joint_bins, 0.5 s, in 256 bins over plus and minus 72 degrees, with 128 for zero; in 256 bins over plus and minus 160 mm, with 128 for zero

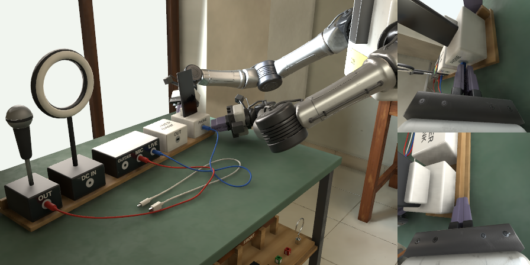R joints 48 24 -41 69 85 -69 141, 646 -118 43, 16 74 -65, 88 -40 -25, 0. L joints 63 16 -103 105 -16 -92 -153, 524 -13 52, 97 -2 -25, -24 -26 -94, 5. Torso joints 252. Base. Camera 526 1212 529, 4 -92 -38, -100 -4 0

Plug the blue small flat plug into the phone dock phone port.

128 128 128 128 128 128 128 0 128 128 128 128 128 128 128 0 128 128 128 128
